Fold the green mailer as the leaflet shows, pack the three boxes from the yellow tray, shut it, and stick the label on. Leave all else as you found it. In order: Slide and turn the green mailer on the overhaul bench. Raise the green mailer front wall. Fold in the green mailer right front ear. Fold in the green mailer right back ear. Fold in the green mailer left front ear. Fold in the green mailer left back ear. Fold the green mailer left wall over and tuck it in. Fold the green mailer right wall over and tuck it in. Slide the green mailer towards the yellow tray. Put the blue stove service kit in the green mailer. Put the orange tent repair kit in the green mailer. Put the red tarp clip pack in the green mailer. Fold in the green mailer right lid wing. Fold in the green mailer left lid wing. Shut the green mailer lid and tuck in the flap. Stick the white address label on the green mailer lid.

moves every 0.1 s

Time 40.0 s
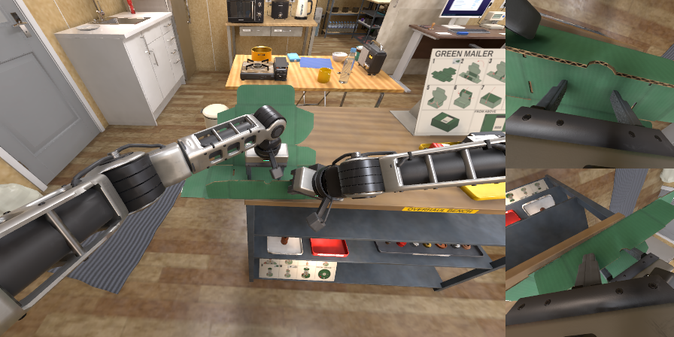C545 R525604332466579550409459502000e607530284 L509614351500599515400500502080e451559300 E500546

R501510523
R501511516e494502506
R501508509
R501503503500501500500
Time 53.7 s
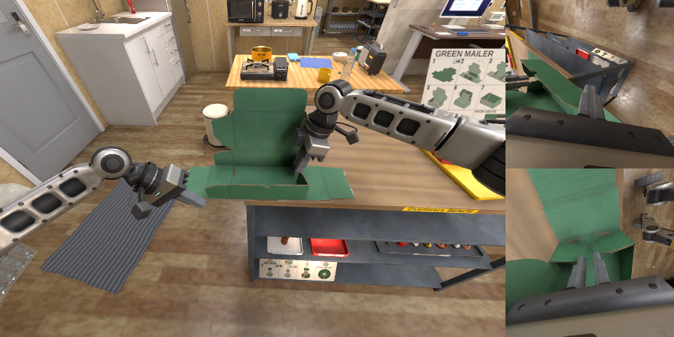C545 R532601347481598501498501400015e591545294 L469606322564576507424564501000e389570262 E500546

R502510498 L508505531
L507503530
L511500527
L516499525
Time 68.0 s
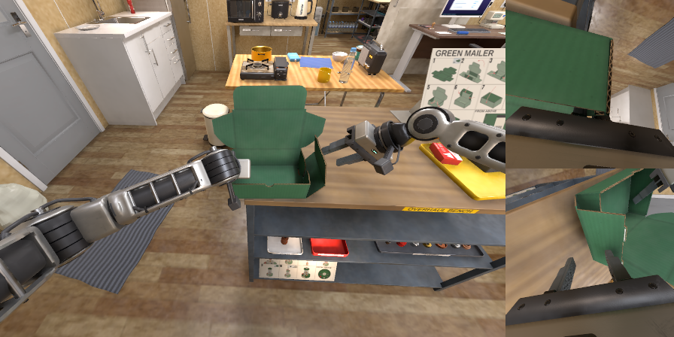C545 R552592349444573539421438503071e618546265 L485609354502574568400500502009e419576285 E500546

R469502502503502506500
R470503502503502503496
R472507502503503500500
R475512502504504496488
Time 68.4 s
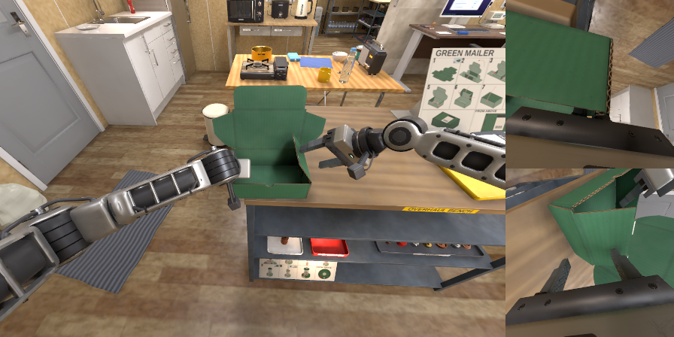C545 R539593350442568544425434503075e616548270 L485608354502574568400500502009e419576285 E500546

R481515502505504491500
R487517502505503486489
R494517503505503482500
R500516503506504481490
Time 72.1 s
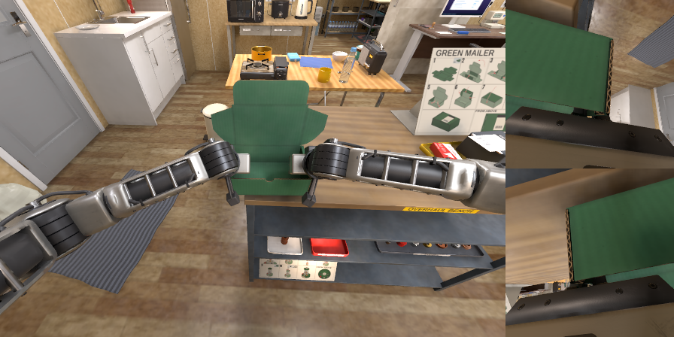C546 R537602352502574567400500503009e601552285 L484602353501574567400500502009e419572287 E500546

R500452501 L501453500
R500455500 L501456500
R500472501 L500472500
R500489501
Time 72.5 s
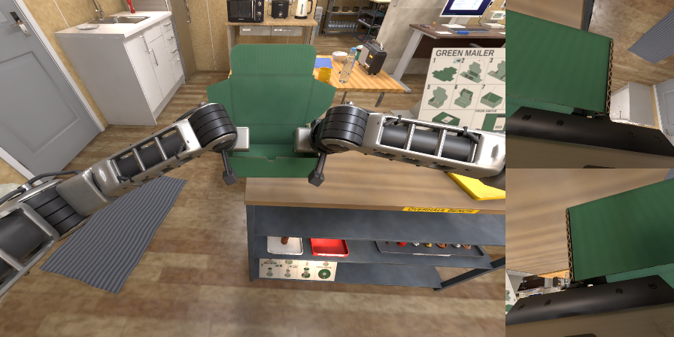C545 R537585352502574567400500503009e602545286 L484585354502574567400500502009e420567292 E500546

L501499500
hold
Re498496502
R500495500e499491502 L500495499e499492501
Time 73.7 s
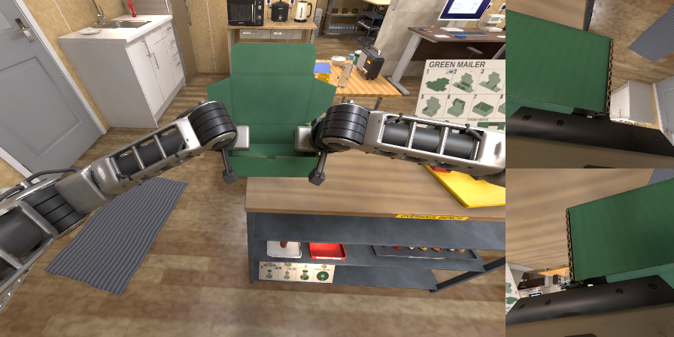C546 R537585352502574567400500503009e602544286 L484585354502574567400500502009e419566292 E500546

hold
hold
B500500503
B500500509
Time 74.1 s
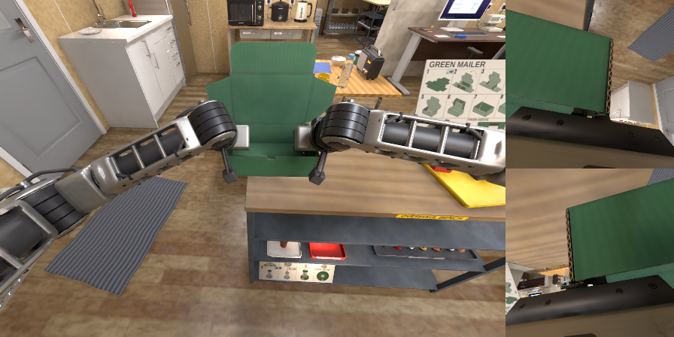C546 R537585352502574567400500503009e602544286 L484585354502574567400500502009e419566292 E500546

B500500516
B500500523
L500500499 B500500529
R499500500 B500500536
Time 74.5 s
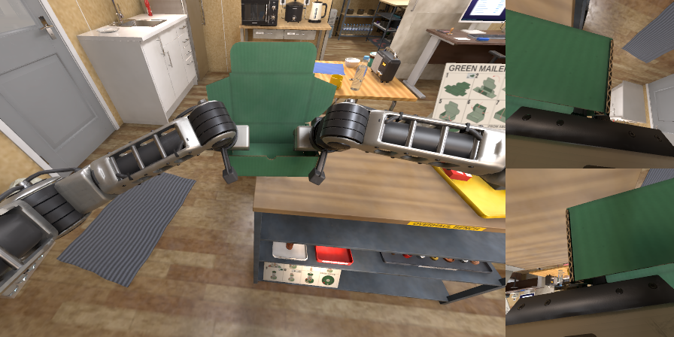C546 R537585352502574567400500503009e602544286 L484585354502574567400500502009e419566292 E500546

L499500499 B500500543
B500500549
R499500501 B500500554
B500500559
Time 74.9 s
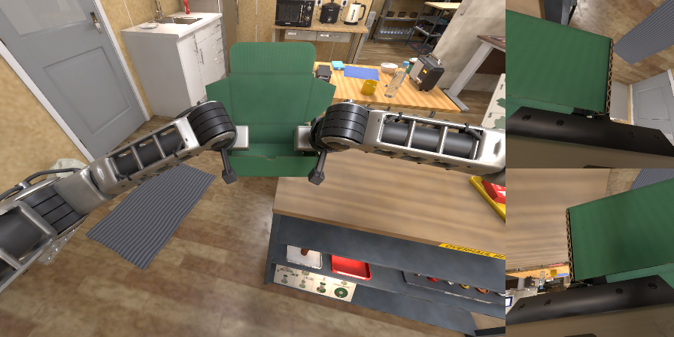C546 R536585352502574567400500503009e602544287 L484585354501574567400500502009e419566292 E500546

B500500564
B500500569
R500500500500501500500 B500500573
L500500499 B500500577
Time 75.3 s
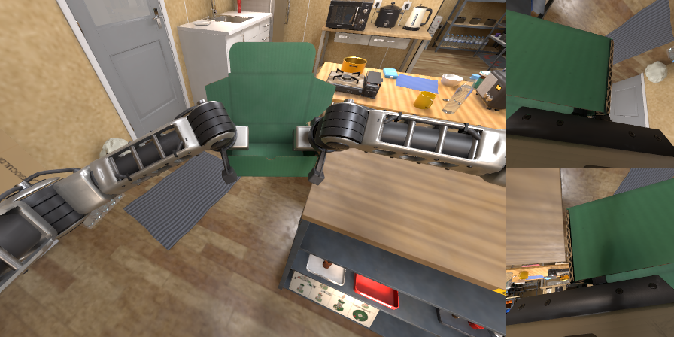C546 R536585352502574567400500503009e602544287 L484585354501574567400500502009e419566292 E500546

B500500579
R499500501 B500500582
B500500584
B500500585
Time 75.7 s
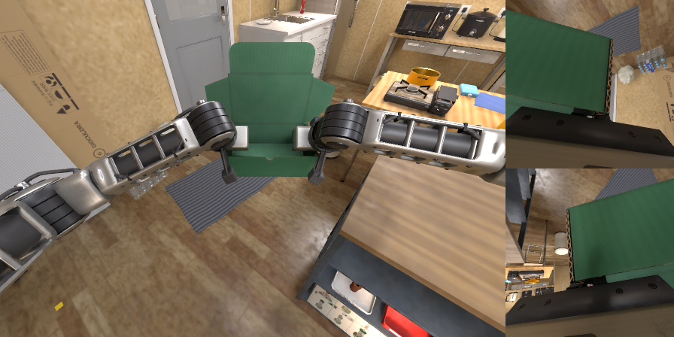C546 R536585352501574567400500502009e602544287 L484585354501574567400500502009e419566292 E500546

B500500586
B500500586
B500500586
B500500585
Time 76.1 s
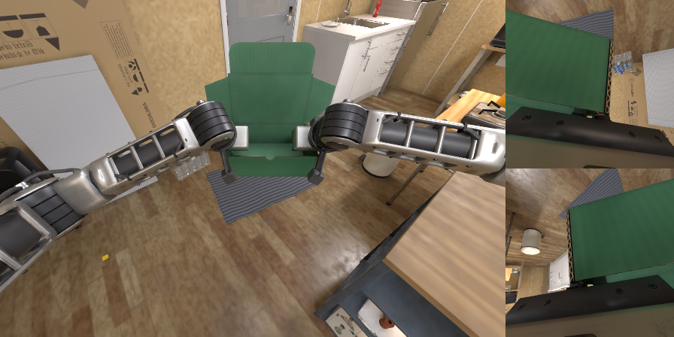C546 R536585352502574567400500502009e602544287 L484585354501574567400500502009e419566292 E500546

B500500584
B500500581
B500500578
B500500575
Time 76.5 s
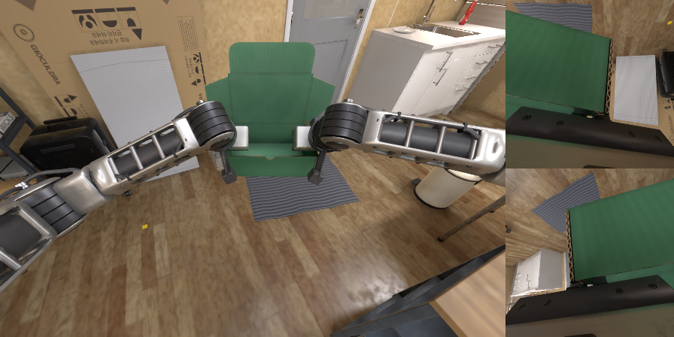C546 R536585352502574567400500502009e602544287 L484585354501574567400500502009e419566292 E500546

B500500572
R501500500 B500500568
B500500564
B500500559
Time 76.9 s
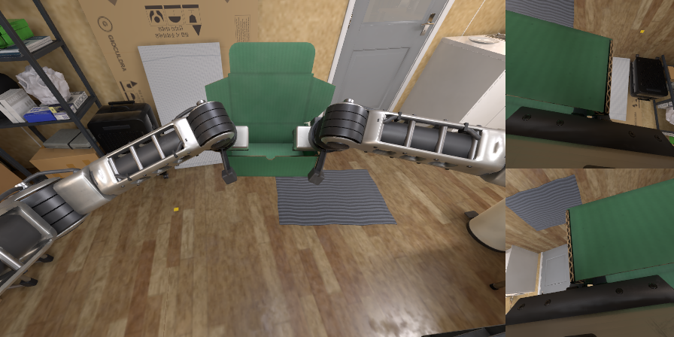C546 R536585352502574567400500502009e602544287 L484585354501574567400500502009e419566292 E500546

B500500553
B500500547
R501500500 L501499500 B500500540
B500500534
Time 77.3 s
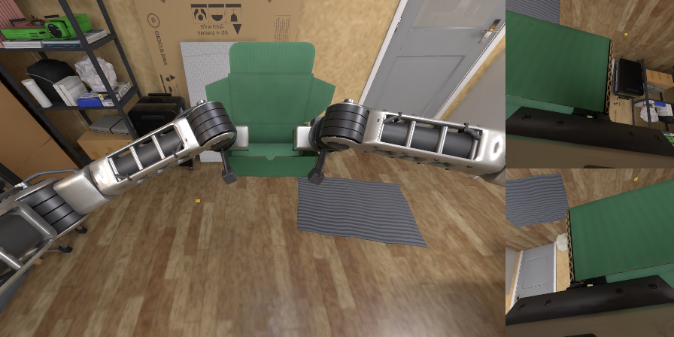C546 R536585352502574567400500503009e602544287 L484585354502574567400500502009e419566292 E500546

B500500528
L501500499 B500500522
R501500500 B500500514
L502500500 B500500507
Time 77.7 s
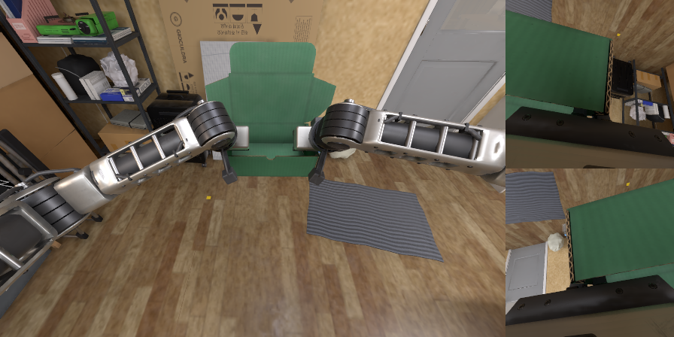C546 R537585352502574567400500503009e602544286 L484585354502574567400500502009e419566292 E500546

B498500502
B492500500
R500500500500501500500 B483500500
L500498498500500500500 B474500500
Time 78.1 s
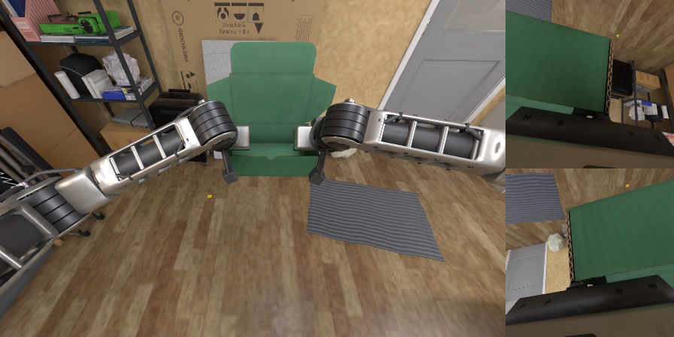C546 R537585352502575567400500503009e602544286 L484585354502574567400500502009e419566291 E500546

B467500500
R500499499 B460500499
B453500499
B446500500
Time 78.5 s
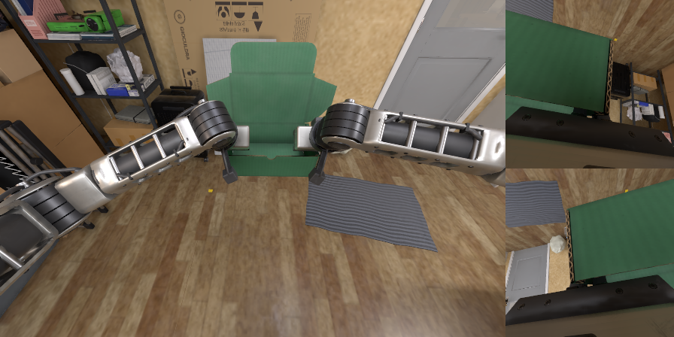C546 R537585352502575567400500503009e602544286 L484585353501575567400500502009e420566291 E500546

B441500500
B436500500
B433500499
B430500499
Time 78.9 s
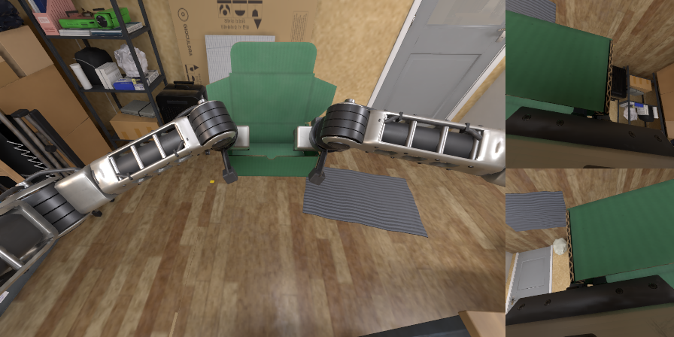C546 R537585352502574567400500503009e602544286 L484585354502574567400500502009e420566292 E500546

B429500499
B428500500
B428500500
B429500499
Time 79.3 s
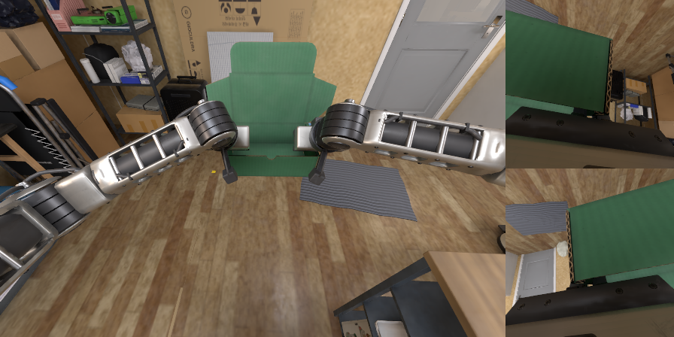C546 R537585352502574567400500503009e602544286 L484585354502574567400500502009e419566292 E500546

B432500499
B435500499
B439500500
B444500500
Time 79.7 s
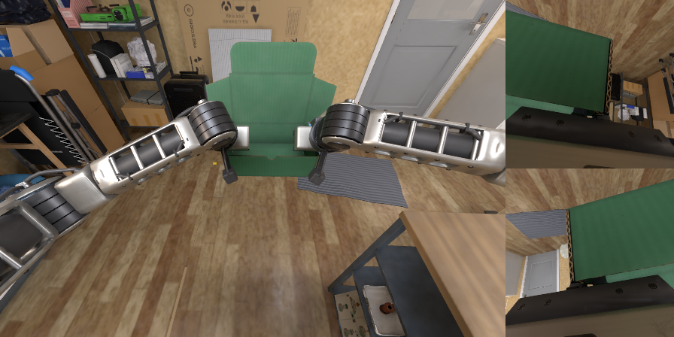C545 R537585352502574567400500503009e602544287 L484585354502574567400500502009e419566292 E500546

B451500500
B457500499
B464500499
B471500500
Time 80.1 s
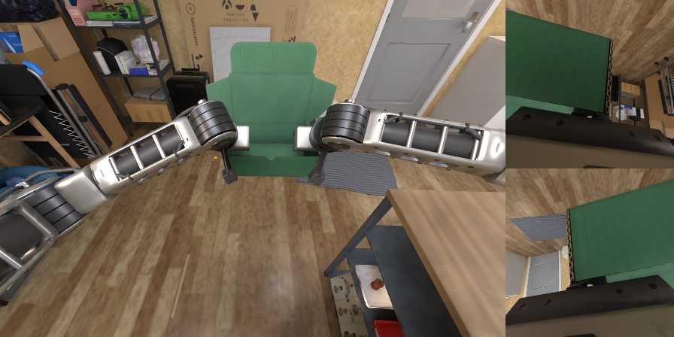C545 R537585352502574567400500503009e602544287 L484585354502574567400500502009e419566292 E500546

B480500500
B488500500
B496500499
B501500495
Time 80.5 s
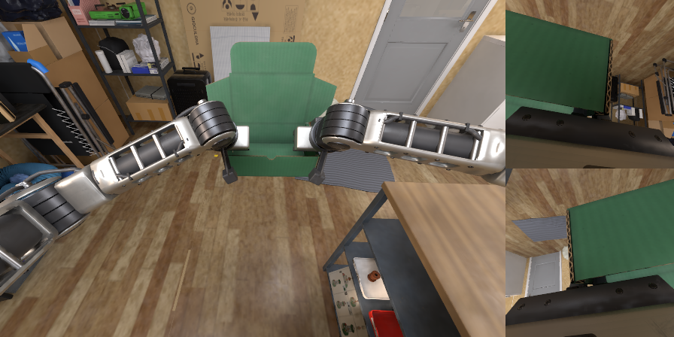C545 R537585352502574567400500503009e602544287 L484585354502574567400500502009e419566292 E500546

B504500487
B505500478
R501500500 L502500499 B507500469
B509499461
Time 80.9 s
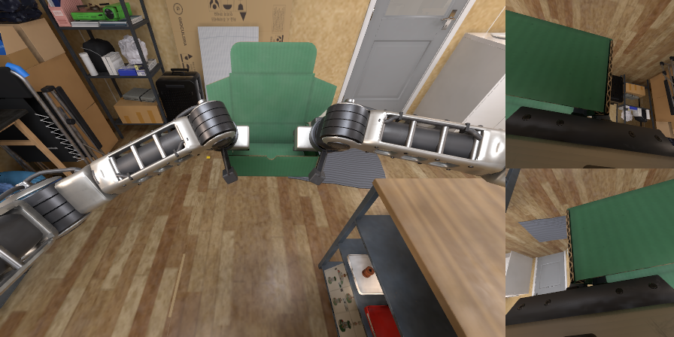C545 R537585352502574567400500503009e602544286 L484585354502574567400500502009e420566292 E500546

R501500501 B511499454
B513499447
R501500500 L501500500 B514499441
L501500500 B516499435
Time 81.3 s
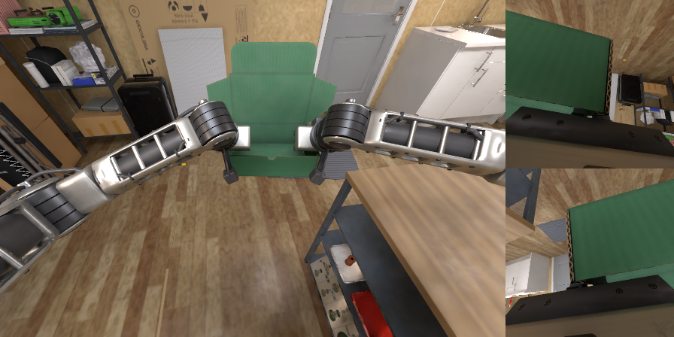C546 R537585352502574567400500503009e602544286 L485585354502574567400500502009e420566292 E500546

B517499430
B518499425
B519499421
B520499419
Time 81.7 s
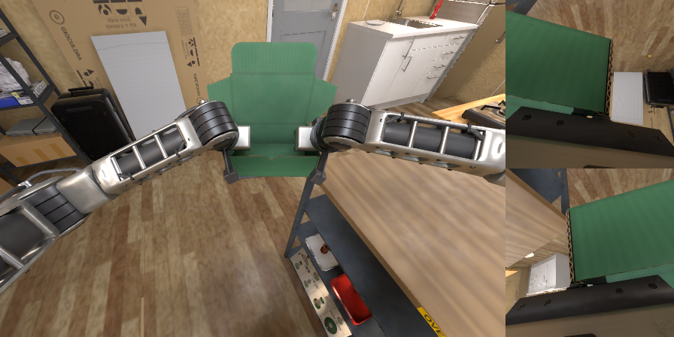C546 R537585352502574567400500503009e602544286 L485585354502574567400500502009e420566292 E500546

L501500500 B520498417
B520498416
R501500500 B520498416
B520499417
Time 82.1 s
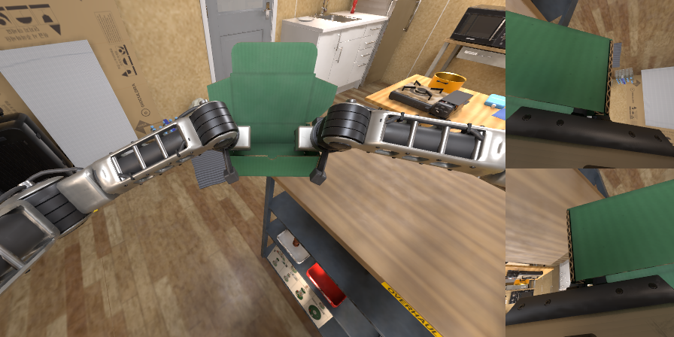C546 R537585352502574567400500503009e602544286 L485585354501574567400500502009e420566292 E500546

B520499419
B520499421
B519499425
B517499429
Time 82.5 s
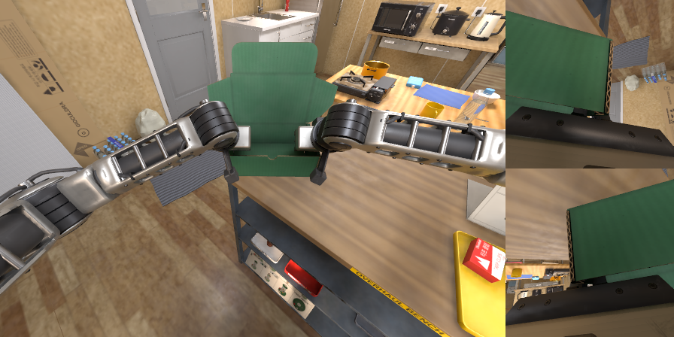C546 R537585352502574567400500503009e602544286 L485585354501574567400500502009e420566292 E500546

B516499434
B515499440
R499500500 B513499446
B511499453
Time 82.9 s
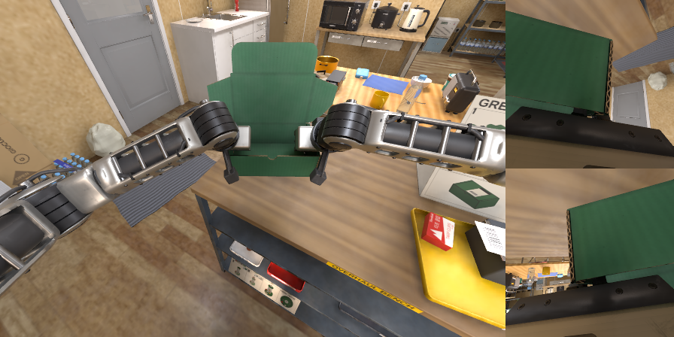C546 R537585352502575567400500503009e602544286 L485585354501574567400500502009e420566292 E500546

R499499500 L499499499 B510500460
B508500468
B506500477
B503500485
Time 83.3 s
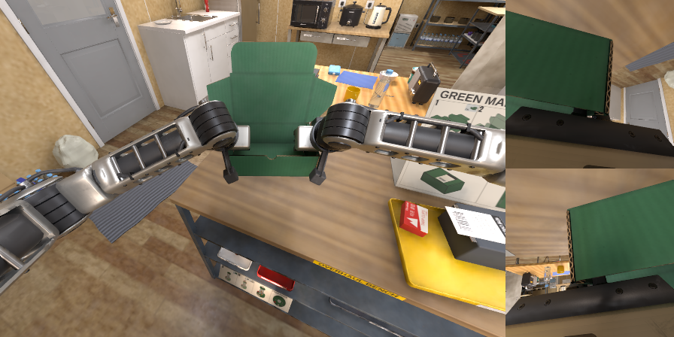C546 R537585352502575567400500503009e602544286 L485585354502574567400500502009e420566292 E500546

R499500500 L499499499
hold
hold
hold
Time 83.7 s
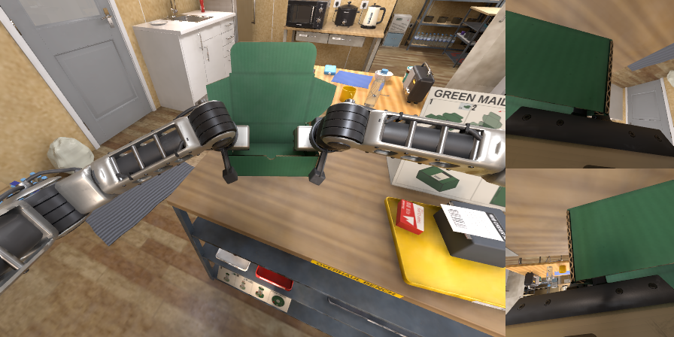C546 R537585352502574567400500503009e602544286 L484585354501574567400500502009e420566292 E500546

hold
R493519498500500500500 L493519497
R485538496 L485538495
R481548496 L481548494500499500500
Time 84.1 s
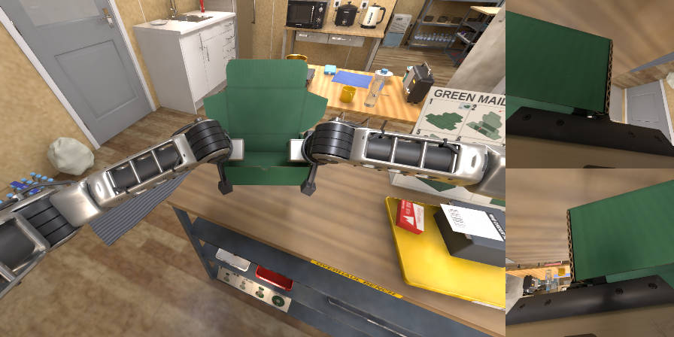C546 R533595351501575567400500502009e600548287 L480595352501575567400500502009e416569288 E500546

R482546496e484522504 L482546494
R483546495e482521504 L483546493
R484543496 L484544493
R490533498 L490534495
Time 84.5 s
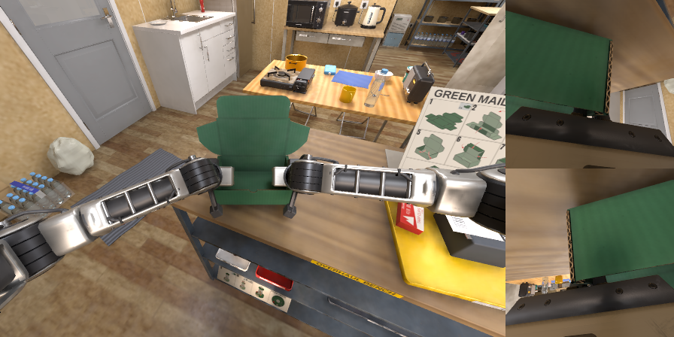C546 R526614349501575567400500502009e593558288 L473614350501575567400500501009e410576279 E500546

R497521499500501500526 L497521498500500500526e498504495
R500509500 L501510499
R500503500
hold
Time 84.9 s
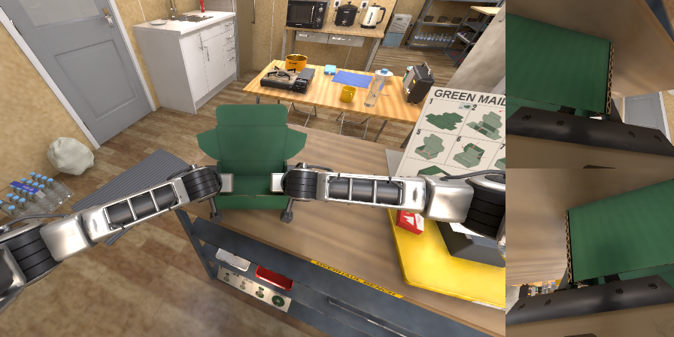C545 R525618350501574567400500502035e591561288 L473618350501574567400500501035e410577278 E500546

hold
hold
R500500500 E491501
E468502
E438503
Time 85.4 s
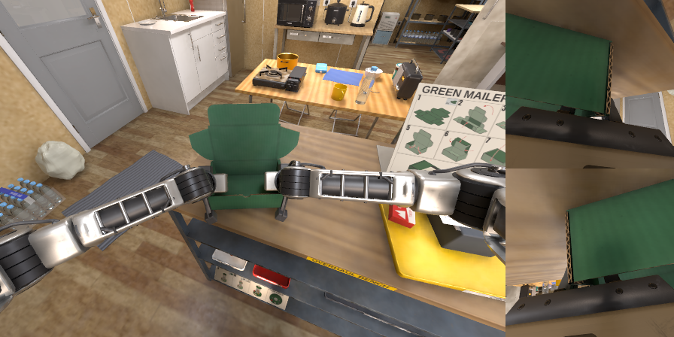C546 R517618351497574567400500496035e586561294 L465618348496575567400500494035e407577272 E496546

E417504
E417504
E440503
hold
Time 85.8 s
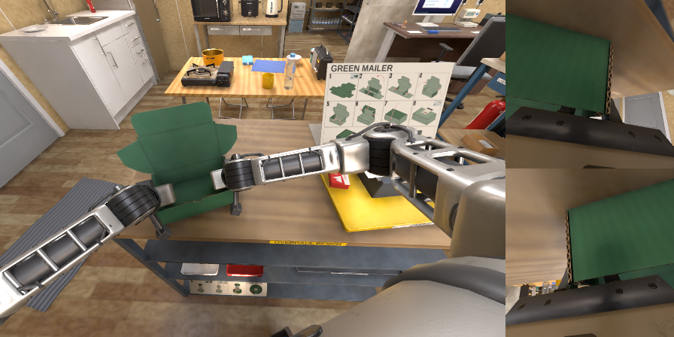C547 R478617351476574562406500465035e562561318 L430618332476574562407500463035e398577241 E478547

hold
hold
hold
hold
hold
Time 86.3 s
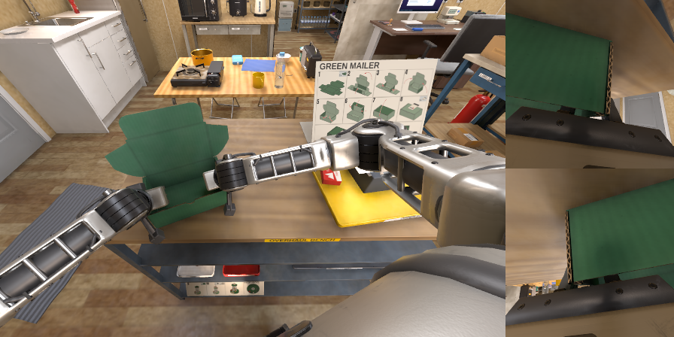C547 R475617350475574562407500462035e559561320 L427618330474574561408500461035e397577239 E476547

R501485498 L501485497
R503470495 L502470495
R503462494 L503463494
R506466494e506484505 L502464494499499499500
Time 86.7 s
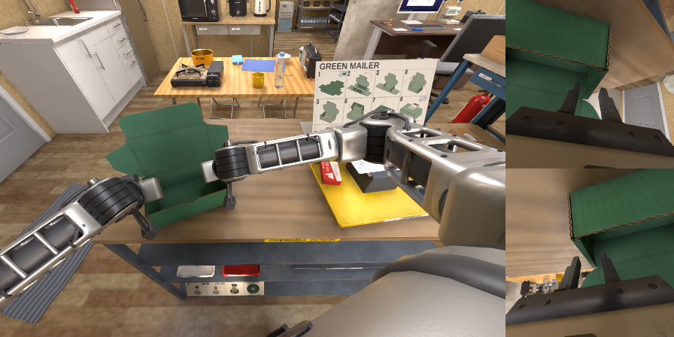C547 R476605348474574562407499462035e561557321 L428606328474574562408500461035e395574239 E476547

R524475496496503499500e520482502 L499468497496496490500
R544486497492506498540e536483497 L496471500492492480495
R553493497490507498540 L494474502490490475500
R555496498490507499540 L494475502489490474500
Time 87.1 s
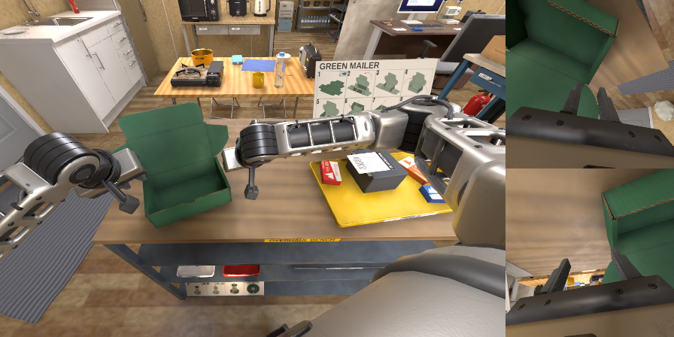C547 R494599346481581555405498470086e574550320 L426593327491586550416520449030e393570242 E476547

R555497498491506499524 L493477502489490474500
R555499498491506498500 L494478502489490474500
R555500498492506498500 L494480503490490474500
R555500498492506498500 L493481503490490474500e500491508
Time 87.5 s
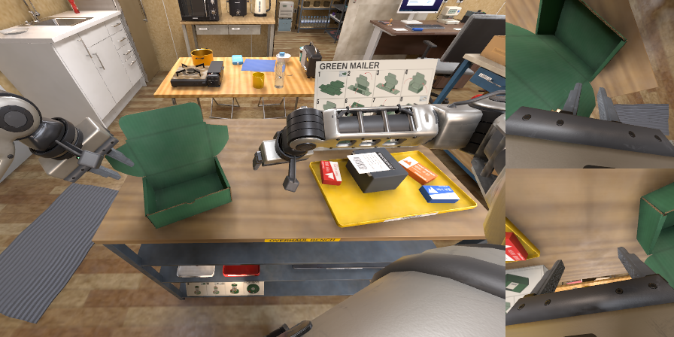C547 R518599345487588546402496479099e594544311 L423584328519591536437540433030e394566246 E476547

R555500497492506498500 L493482503490490474500
R554500498493505499500 L494483504490490475500
R554500498494505499500 L494486504489490475500
R555499498494505499500 L494486504489490474500
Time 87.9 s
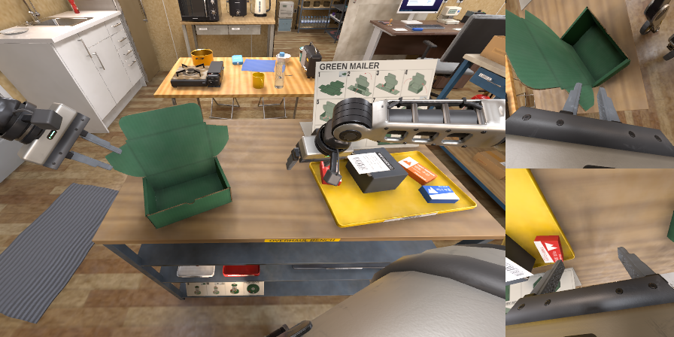C547 R541599344491592538401496487099e609536297 L420577330548583527465547419030e394563250 E476547

R555499497494504498500 L494487504490490474500
R554498497494504498500 L494489505490491475500
R554498497495504499500 L494490506490491475500
R554498497495504499500e515486465 L495491506490490474500
